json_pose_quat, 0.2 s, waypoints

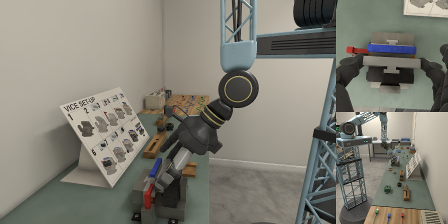R 157 628 114, 44 40 -80, 66 -75 -1, 96, tips 0 -61 176, 30 95 177, 0 58 178, -30 94 176. Base. Camera -218 911 401, 76 -59 -26, -61 -79 0
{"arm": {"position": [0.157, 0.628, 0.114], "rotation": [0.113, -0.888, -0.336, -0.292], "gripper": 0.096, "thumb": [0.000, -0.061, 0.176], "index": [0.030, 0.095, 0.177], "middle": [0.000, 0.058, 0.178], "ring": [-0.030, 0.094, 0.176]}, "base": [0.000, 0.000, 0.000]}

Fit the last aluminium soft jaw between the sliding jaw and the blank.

{"arm": {"position": [0.157, 0.627, 0.112], "rotation": [0.118, -0.884, -0.334, -0.304], "gripper": 0.081, "thumb": [0.000, -0.047, 0.176], "index": [0.030, 0.094, 0.177], "middle": [0.000, 0.040, 0.177]}}
